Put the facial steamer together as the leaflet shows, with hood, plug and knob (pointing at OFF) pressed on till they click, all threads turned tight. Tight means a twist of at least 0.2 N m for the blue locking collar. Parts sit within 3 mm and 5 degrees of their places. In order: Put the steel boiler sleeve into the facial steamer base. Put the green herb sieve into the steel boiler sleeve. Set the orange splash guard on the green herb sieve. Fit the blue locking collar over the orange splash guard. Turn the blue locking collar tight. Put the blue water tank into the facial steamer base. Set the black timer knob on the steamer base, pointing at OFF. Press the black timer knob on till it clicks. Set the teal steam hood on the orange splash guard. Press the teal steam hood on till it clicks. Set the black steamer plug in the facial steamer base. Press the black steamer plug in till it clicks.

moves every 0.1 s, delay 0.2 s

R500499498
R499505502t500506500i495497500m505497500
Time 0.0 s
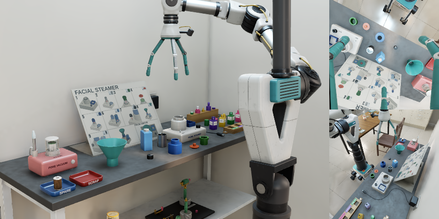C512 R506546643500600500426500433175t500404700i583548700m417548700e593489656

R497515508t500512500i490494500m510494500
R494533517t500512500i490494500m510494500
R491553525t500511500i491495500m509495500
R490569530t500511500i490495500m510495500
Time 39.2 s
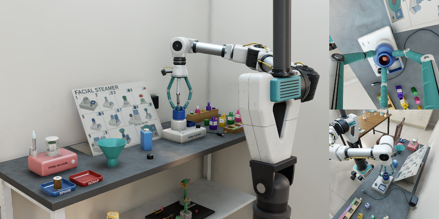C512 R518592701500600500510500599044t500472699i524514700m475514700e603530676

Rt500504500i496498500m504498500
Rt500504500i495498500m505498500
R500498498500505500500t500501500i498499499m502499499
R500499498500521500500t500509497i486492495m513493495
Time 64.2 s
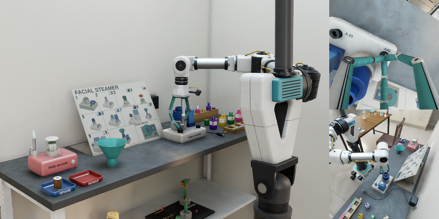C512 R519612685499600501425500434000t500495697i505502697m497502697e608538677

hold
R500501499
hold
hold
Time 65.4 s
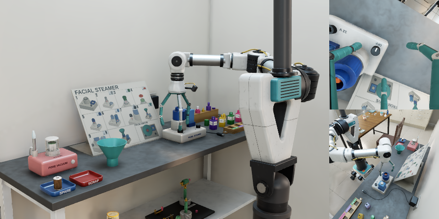C512 R513607678500600500425500434131t500428701i562536701m438536701e602535676

R441491431e437492474
R441491431
R441492431500499501500
R441493431
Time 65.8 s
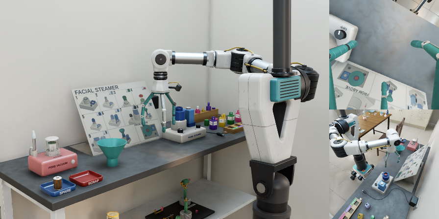C512 R494603658500600500425500434141t500423700i566539699m433539700e582533670

R440494431
R440494430
R441495431
R444497434
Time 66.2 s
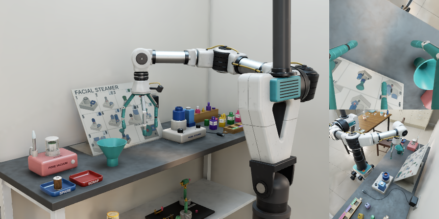C512 R475601636500600500425500434141t500423700i566539699m433539700e561531658

R453500444
R464502457
R478502473
hold
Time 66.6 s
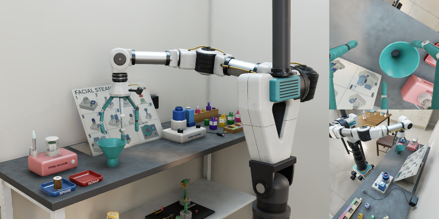C512 R456600616500600500425500433141t500423700i566539699m433539700e542531639

hold
hold
hold
hold
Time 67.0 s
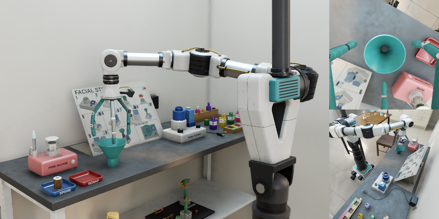C512 R450601609500600500425500433141t500423700i566539699m433539700e537532632

hold
hold
R501500500
hold
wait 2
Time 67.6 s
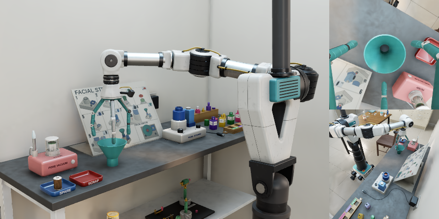C512 R450601609499600500425499433141t500423700i566539699m433539700e537532632

hold
R501504498500499499500t500504500i495497500m504498500
R501509498
R500513498t500504500i495497500m504498500
R500515499t500504500i495497500m504497500
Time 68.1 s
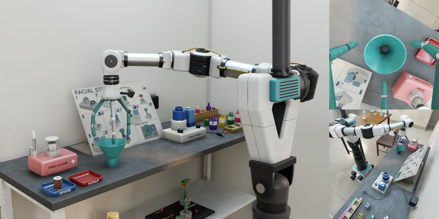C512 R451602609500600500426500433136t500425700i564537699m435538700e537532632

R500513499t500504500i495497500m504497500
R501510498t500504500i495497500m504497500
R500506498t500504500i495497500m504498500
Rt500504500i495497500m504498500
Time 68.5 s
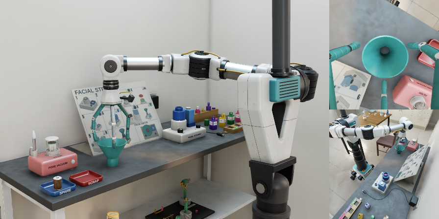C512 R451606609500600500426500433124t500430700i558533699m440534700e537535632

Rt500504500i495497500m504498500
Rt500504500i495497500m504498500
R501499499t500504500i495497500m504498500
Rt500504500i499500500m505498500
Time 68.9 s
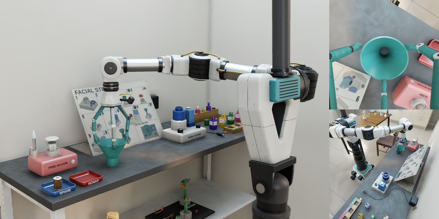C512 R450608609500600500426500433113t500435700i552530699m444532699e537536632

Rt500504500m501500500
R501497500t500500499i499500500
R504489504t500507500i487492500m511493500
R509479510t500515499i476486498m523486499
R520470526t500523499i470483497m531482498
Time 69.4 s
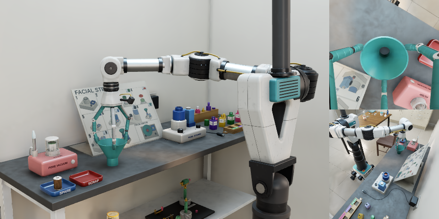C512 R451608609500600500426500433110t500439699i552530699m445532699e537536632

R531466542m530484498
R541465556
R547466562
R549467565
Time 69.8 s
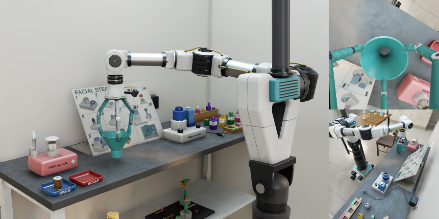C512 R455600616500600500426500433104t500441699i549528699m448530699e542531639

R550468566
R549469566
R549470566
R549471566
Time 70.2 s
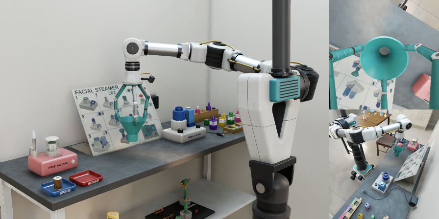C512 R472589640500600500426500433104t500441699i549528699m448530699e562525657

R549471566
R549471566
R550471566
R549471566
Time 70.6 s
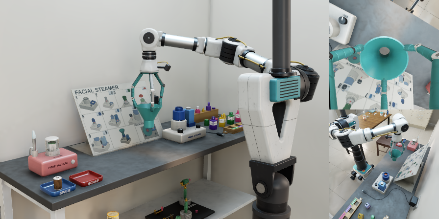C512 R486581659500600500426500433104t500441699i549528699m448530699e575522664

R550472566
R549474565
R547476563
R539484552
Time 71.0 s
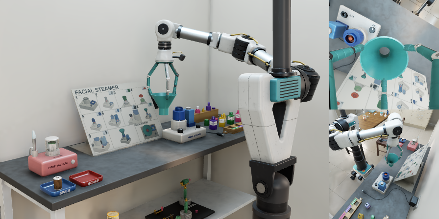C512 R502572680500600499426499433104t500441699i549528699m448530699e589520670

R529493539i471485496
R517498522
R509499510
hold
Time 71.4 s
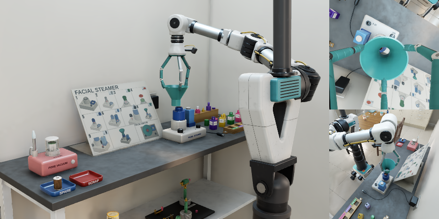C512 R516567699500600499426499433104t500441699i549528699m448530699e597518672

hold
R500498498501500500500
hold
hold
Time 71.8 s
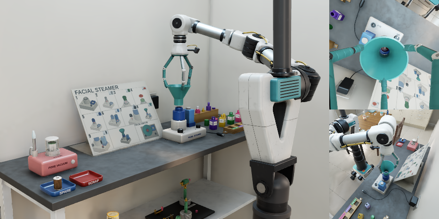C512 R518567702500600500426500433104t500441699i548528699m448530699e598518672

R500499498
R500501497501500500500
R501503496
R501504495502500500500
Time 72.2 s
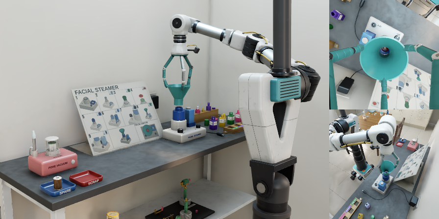C512 R518567702500600500426500433104t500441699i548528699m448530699e599518672

R501505494502500500500
R501505495
R501506496
R500506498
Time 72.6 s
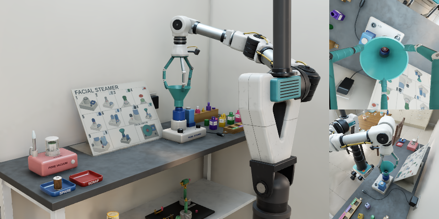C512 R518568701500600502426502433104t500441699i548528699m448530699e600519673

R500506498
R500506498
R500506498
R500506498
